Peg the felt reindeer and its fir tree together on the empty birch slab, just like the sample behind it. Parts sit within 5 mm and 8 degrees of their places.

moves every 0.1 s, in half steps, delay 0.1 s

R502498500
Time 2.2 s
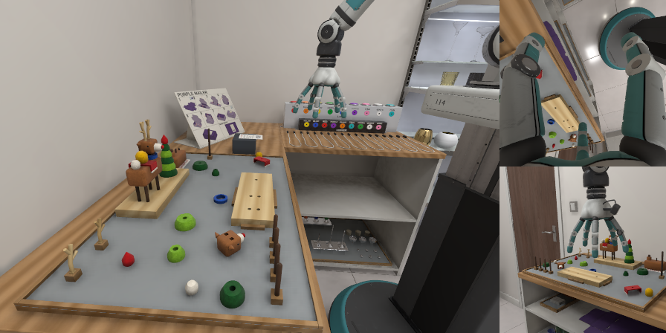C523 R562536466500600500519500402158t500410647i585472647m553573647r447573647l415472647e622403423

B503499498
B510497493
B520495487
B530492480
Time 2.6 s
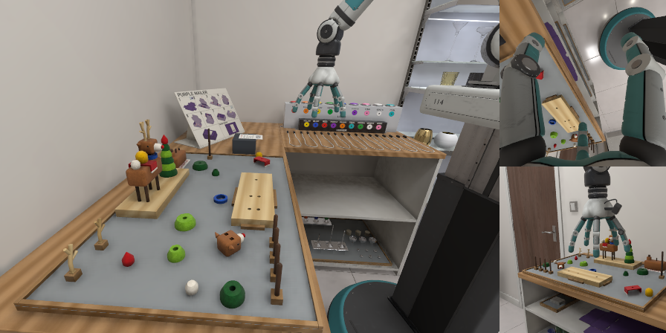C523 R561536468500600500517500402158t500410647i585472647m553573647r447573647l415472647e620403424

B539490474
B545488470
B548487468
R500500500 B549486467
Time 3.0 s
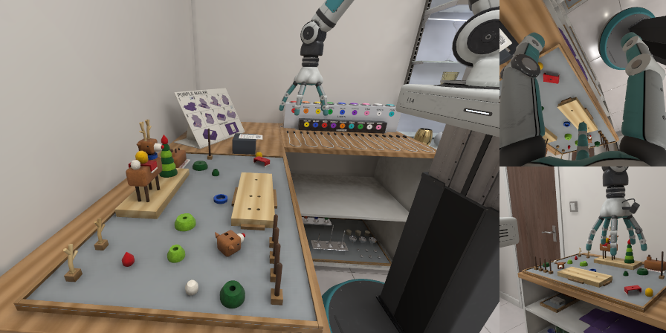C523 R548536478500600500510500400158t500410647i585472647m553573647r447573647l415472647e606403428

B549486467
B546487468
B541488472
B534491477
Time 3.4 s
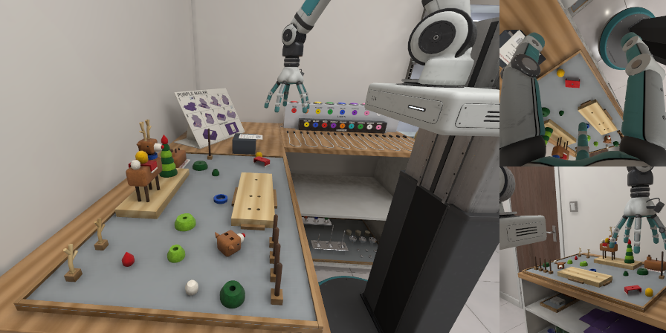C523 R534536491500600500500500400158t500410647i585472647m553573647r447573647l415472647e587403436

B526493482
B517496488
hold
hold
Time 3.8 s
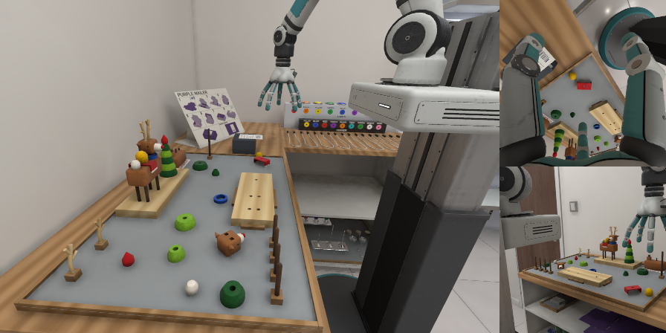C523 R528536499500600500495500400158t500410647i585472647m553573647r447573647l415472647e576403442

hold
hold
hold
hold
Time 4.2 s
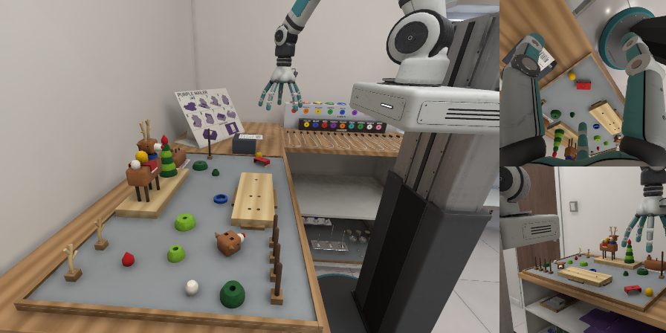C523 R529536498500600500495500400158t500410647i585472647m553573647r447573647l415472647e577403442

hold
hold
hold
R489502493t500503500i497501500m498497500r502497500l503501500
R475506486t500507500i493502500m496494500r504494500l507502500
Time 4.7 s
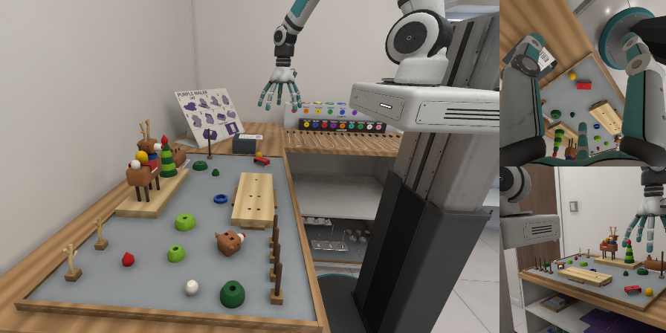C523 R529536498500600500495500400158t500410647i585472647m553573647r447573647l415472647e576403442

R464510480500504500500t500510500i491503500m494492500r506492500l509503500
R454512476500506500500t500510500i490503500m494492500r506492500l510503500
R445514471500508500500t500509500i490503500m494492500r506492500l510503500
R437516468500512500500t500506500i490503500m494492500r506492500l510503500
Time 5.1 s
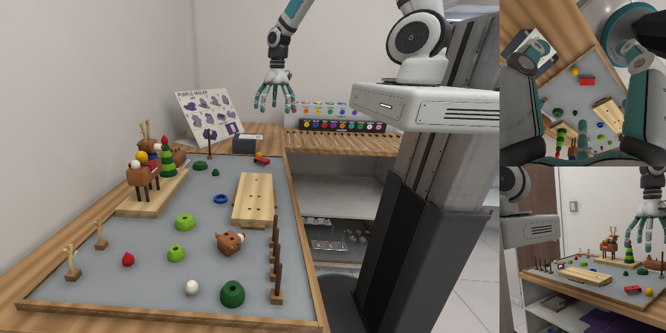C523 R520539493501600500492500400140t500422647i574476647m546563647r454563647l426476647e570405442

R435518466500514502500t500505500i490504500m494491500r506491500l510504500
R433518465500514502500t500505500i490504500m494491500r506491500l510504500
R433518465500514502500t500507500i490504500m494491500r506491500l510504500
R433516465500512500500t500508500i489503500m493491500r507491500l510503500
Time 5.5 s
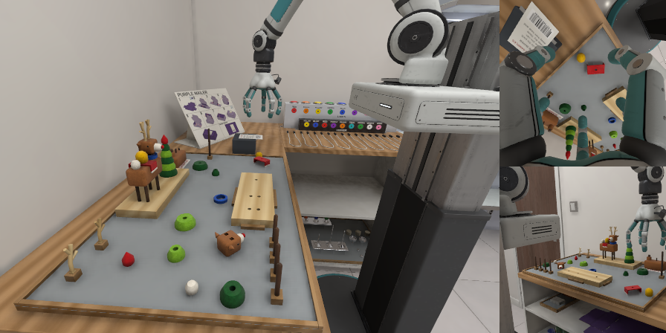C523 R505543486501600500482500402118t500429647i562480647m539553647r461553647l438480647e561409442

R433516465500512500500t500508500i489503500m493491500r507491500l511503500
R433518465500514502500t500508500i489503500m493491500r507491500l511503500
R433518465500514502500t500509500i489504500m493491500r507491500l511504500
R433516465500514502500t500509500i495502500m497496500r503496500l505502500
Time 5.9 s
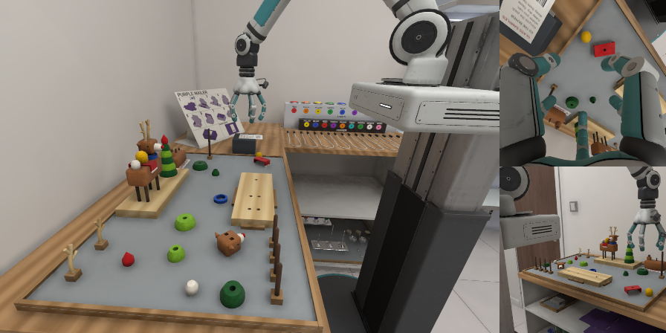C523 R490547479501600500472500404094t500440647i549484647m531542647r469542647l450484647e552415441

R433516465500514502500t500509500i495502500m497496500r503496500l505502500
R433518465500514502500t500509500i496501500m498497500r502497500l504501500
R433518465500512500500t500505500
R433518465500512500500t500506500
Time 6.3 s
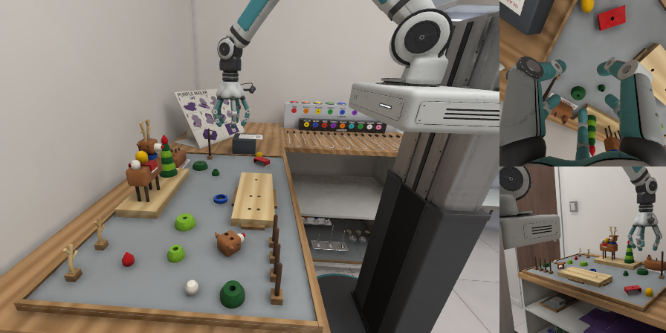C523 R475551471500600500462500407078t500451647i543486647m527537647r473537647l457486647e543422439

R433520465500514502500t500504499i495501499m497496499r503496499l505501499
R435524466500514502500t500508498i489504497m493490497r507490497l511504497
R437528468500514502500t500502500i501500500m500500499r500500499l500500499
R439532470500512502500m502503500r498503500l497499500
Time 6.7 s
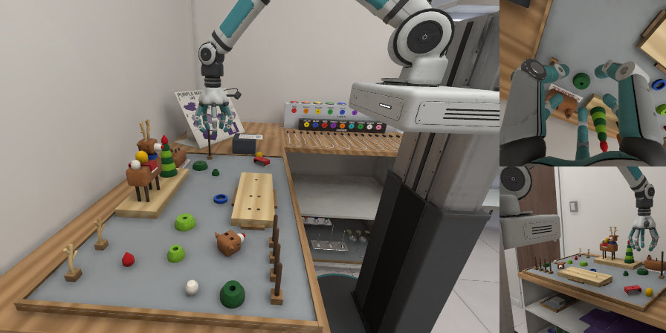C523 R460556464501600500453500412064t500458646i536488646m523531645r477531645l464488645e534431436

R448542473500508502500i506498501l494498501
R462554478500506500500t500499500m502502501r498502501l497499501
R479564490
R494568497500500502500
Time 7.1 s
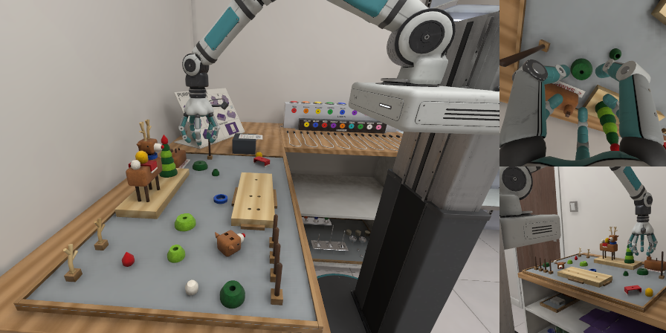C523 R450565459501600500448501414072t500456647i541487647m526535646r474535646l459487646e527440435

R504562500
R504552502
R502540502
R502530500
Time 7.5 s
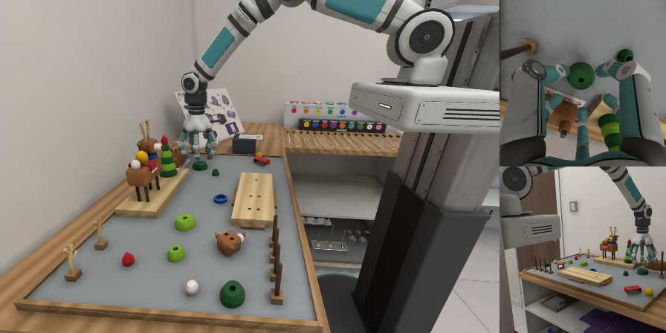C523 R449580458500600500448500415072t500456647i542486647m526536647r474536647l458486647e522450436

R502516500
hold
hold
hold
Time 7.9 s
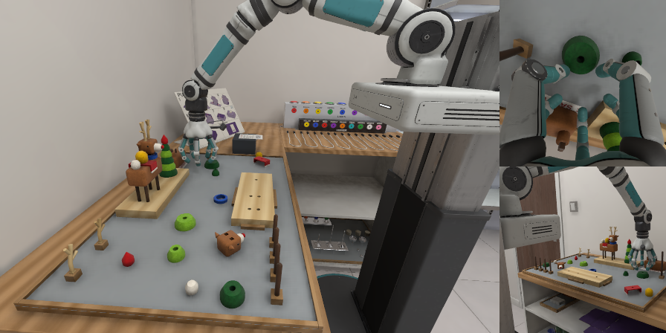C523 R449583458500600500448500414072t500456647i542486647m526536647r474536647l458486647e522452436

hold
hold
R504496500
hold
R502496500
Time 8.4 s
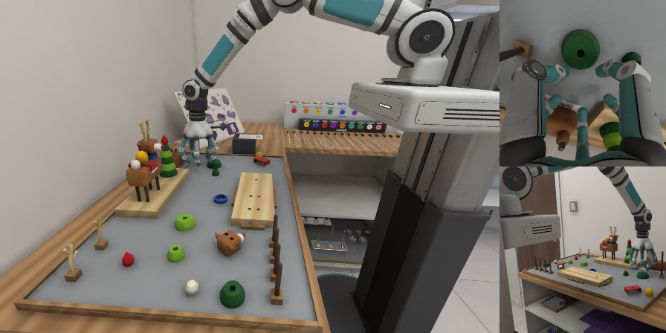C523 R450583458500600500448500414072t500456647i542486647m526536647r474536647l458486647e522451436

hold
hold
R519492508
R538486518
R554482525
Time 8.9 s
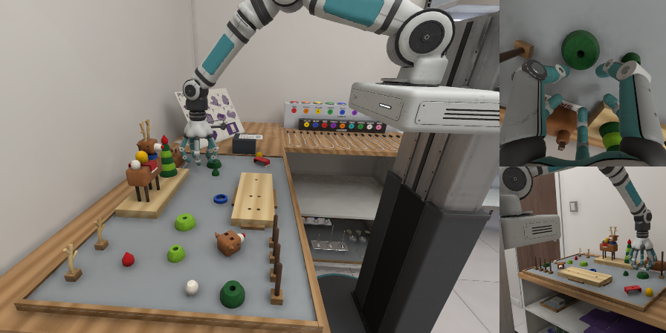C523 R452582459500600500448500414072t500456647i542486647m526536647r474536647l458486647e524448438

R558484528
R544502522
R525520510
R512518503
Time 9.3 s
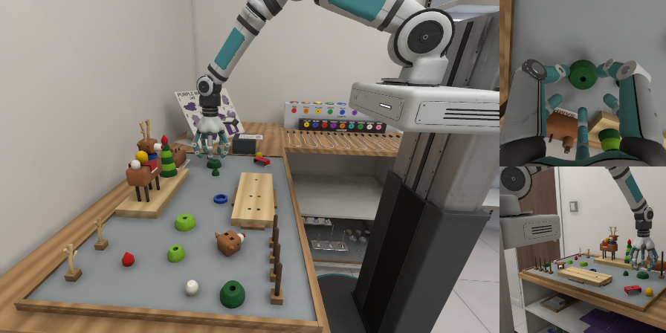C523 R462581464500600500448500414072t500456647i542486647m526536647r474535647l458486647e527444440

hold
R502498500
hold
R502500500
R500506500
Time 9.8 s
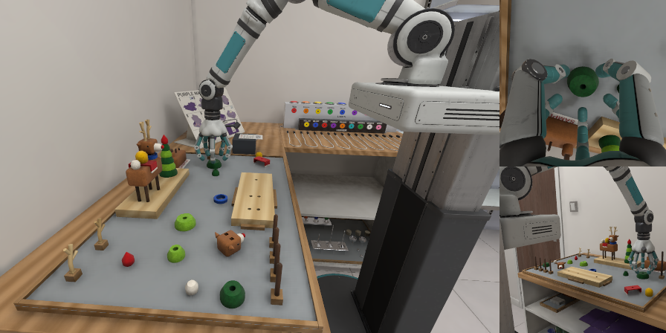C523 R462583465500600500448500414072t500456647i542486647m526536647r474535647l458486647e526445441

R500514500
R502520500
R502520500t500502500i498500500m499499500r501499500l502500500
R502518500i497501499m498497499r502497499l503501499
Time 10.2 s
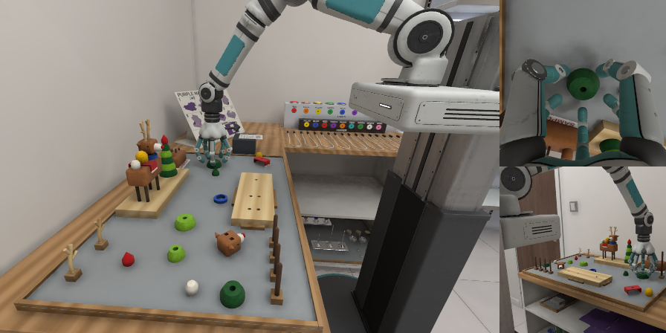C523 R462587465500600500448500414072t500456647i542486647m526535647r474535647l458486647e525448441

R502518500t500506499i492503498m495493498r505493498l508503498
R502514500t500502500i498501500m498498500r502498500l502501500
R502506500t500504500i497501501m498497501r502497501l503501501
Rt500504500i498501501m498498501r502498501l502501501
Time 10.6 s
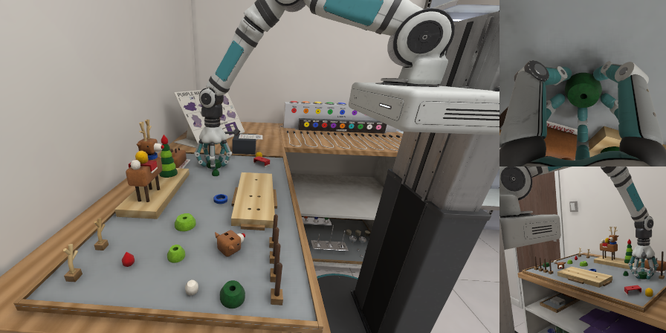C523 R462590465500600500448500414063t500460646i537488646m523531646r477531646l463488646e524450441

Rt500504500i496501500m498497500r502497500l504501500
Rt500504500i496501500m497496500r503496500l505501500
Rt500504500i496501500m497496500r503496500l504501500
Rt500501500i499500500m499499500r501499500l501500500
R502496498t500504498i493502497m496494497r504495497l506502497
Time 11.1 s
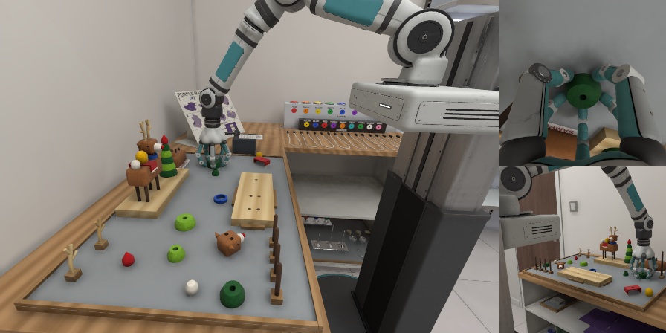C523 R462590465500600500448500414056t500464647i534489647m521529647r479529647l466489647e524450441

R506478497t500509497i488504495m492489495r508490495l512504495
R513458489t500511496i485505494m490487494r509487494l515505494
R533450469
R555456447
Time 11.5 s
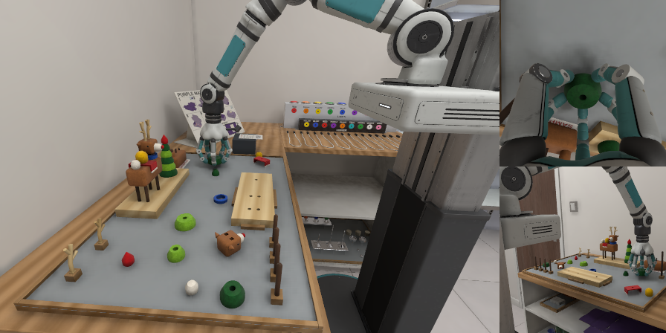C523 R464585463500600500448500415053t500465646i533489646m521528646r480528646l467489646e526446440

R571466432
R575474425
R580480421
R582482421
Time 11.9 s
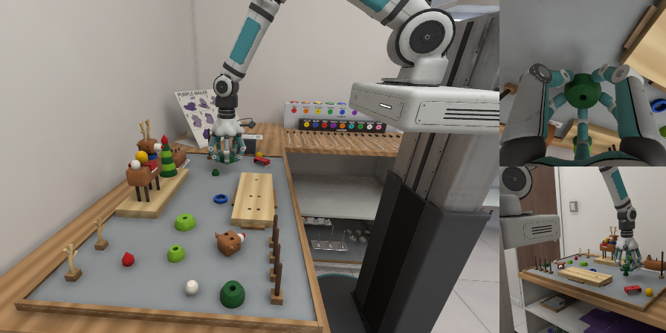C523 R481578446500600500448500414053t500465646i533489646m521528646r480528646l467489646e534429431

R582488421
R580494423
R573504429
R564514440
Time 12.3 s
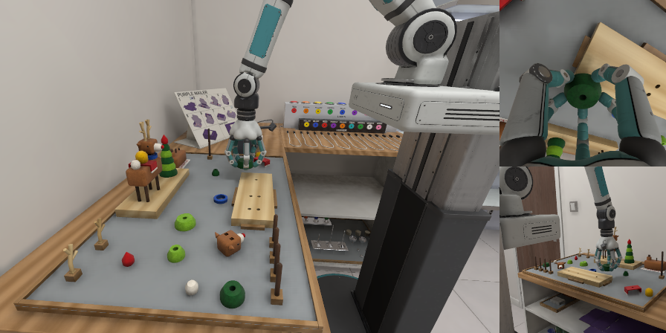C523 R496576431500600501448500415053t500465646i533489646m521528646r480528646l467489646e538422425

R544526460
R524532480
R509524495
R504508500498500500500
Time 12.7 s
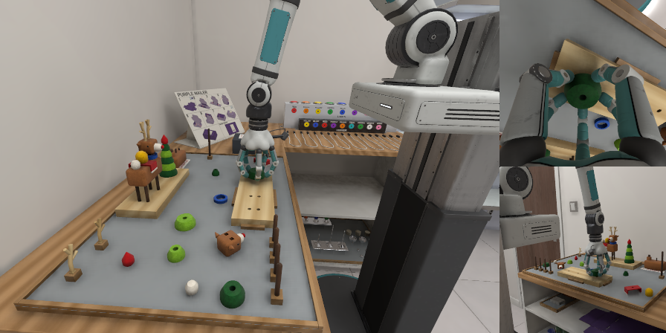C523 R504583423500600500448500415053t500465646i533489646m521528646r480528646l467489646e536423420

hold
hold
R502502502
R500506502
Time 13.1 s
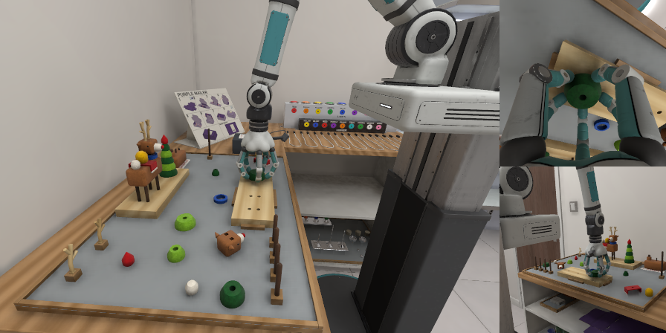C523 R504583424500600500448500415053t500465646i533489646m521528646r480528646l467489646e536423420

R500506500
hold
R502500502
hold
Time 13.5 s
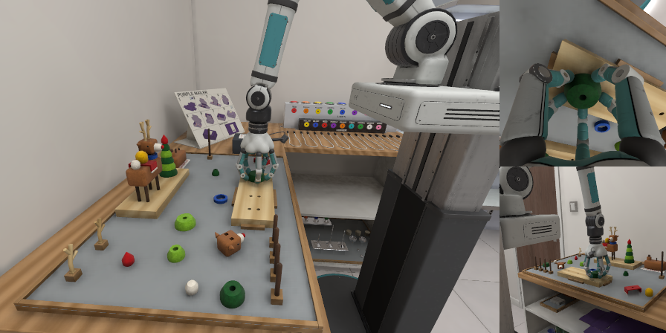C523 R504584423500600500448500415053t500465646i533489646m521528646r480528646l467489646e535424420

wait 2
Rt500505498i493503498m495494498r504494498l507502498
Rt500499500i499500500m500499500r500499500l501500500
Ri501500500m500501500r500501500l499500500
Rm500501500r500501500
Rt500499500i501500500m500501500r500501500l499500500
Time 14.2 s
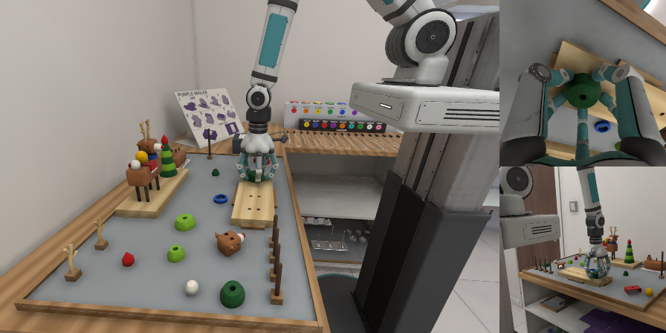C523 R504584424500600500448500415056t500464646i535488646m521529647r479529647l466489646e535424420

Rm501501500r499501500
Rt500495500i505498500m503504500r497504500l495498500
Rt500495500m503504500r497504500l495498500
hold
Rt500498500m501502500r498502500
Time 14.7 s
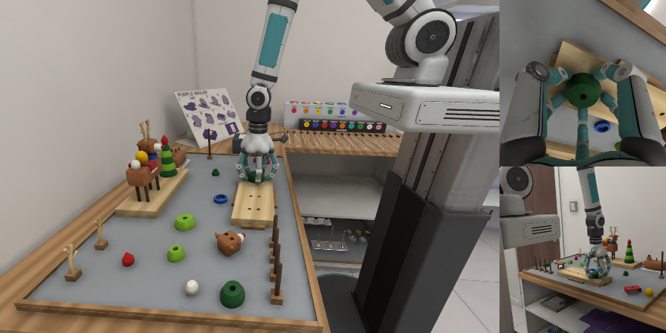C523 R504584424500600500448500415064t500460646i538487646m524532647r477532647l462488646e535424420

R502488500i501500500l499500500
R502468500l499500500
R495448510t500503500i497501500m497497500r502497500l503501500
R484436525t500507500i494502500m495494500r505494500l507502500
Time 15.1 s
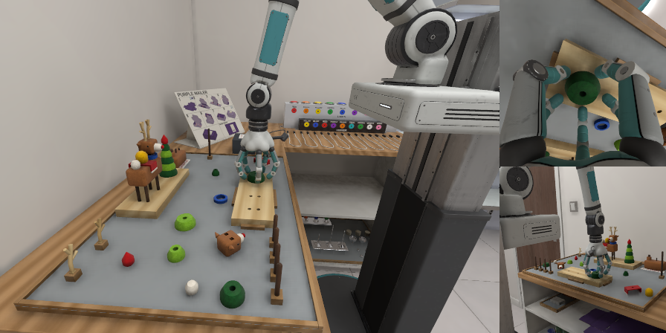C523 R503580424500600500448500415068t500458646i540487646m525534647r475534647l460487646e539420420

R470436543t500510500i491503500m494491500r507491500l510503500
R454444562t500511500i489504500m493490500r507490500l511503500
R445454573t500511500i489504500m493490500r507490500l511504500
R440460579t500511500i489504500m493490500r507490500l511504500
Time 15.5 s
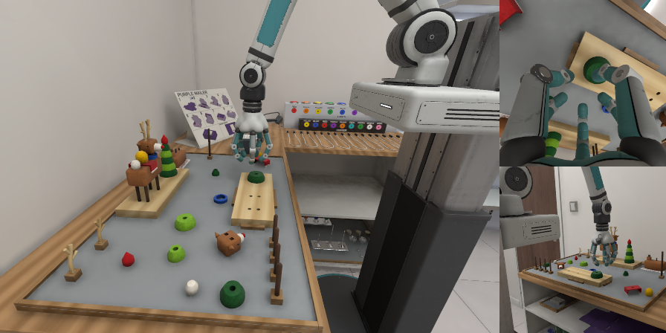C523 R497568432500600500448500415049t500468647i532489647m519526647r481526647l469490647e544416423

R440462579502500500500t500510500i490503500m496495500r503495500l510503500
R442464579t500505500i495502500m496495499r504495499l505502500
R442466579t500501500i499500499m498498499r502498499
R440466579t500504498i494502497m495493497r505493497l506502497
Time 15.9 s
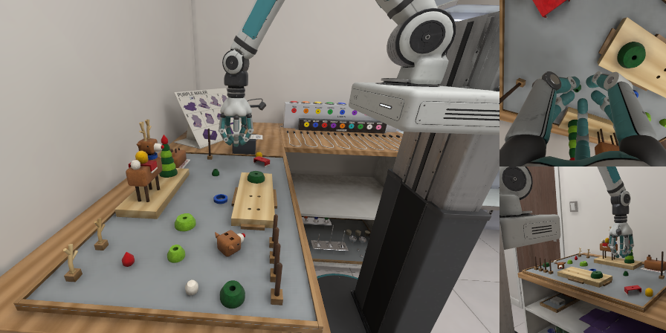C523 R484560449500600500448500414027t500480647i521493647m513518647r487518647l480493647e544417430

R438466579t500502500i498500500m499499500r501499500l502500500
R440466579t500502499i497501499m499497499r501498499l503501499
R440470579t500505498i493502497m496494497r504495497l507502497
R440474579t500499501i500500501m501501501r499501501l499500501
